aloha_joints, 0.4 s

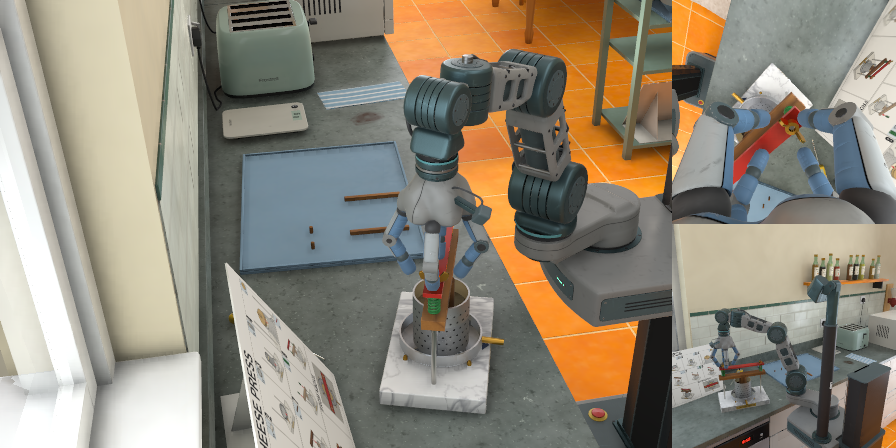R joints -26 -18 16 67 -1 97 65, 488 343 1163, 1 1 -100, 94 -35 1, 55, tips 0 -36 157, 36 0 157, 0 38 158, -42 0 158. Torso joints 595. Base. Camera 761 1398 1927, -10 -84 -53, -99 16 -6
[-0.459, -0.308, 0.273, 1.161, -0.020, 1.693, 1.142, 0.34, 0.000, -0.036, 0.157, 0.036, 0.000, 0.157, 0.000, 0.038, 0.158, -0.042, 0.000, 0.158, 0.595, 0.000, 0.000, 0.000]

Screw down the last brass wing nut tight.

[-0.430, -0.299, 0.269, 1.162, -0.002, 1.707, 1.095, 0.35, 0.000, -0.037, 0.158, 0.038, 0.000, 0.157, 0.000, 0.038, 0.158, -0.037, 0.000, 0.158, 0.595, 0.000, 0.000, 0.000]
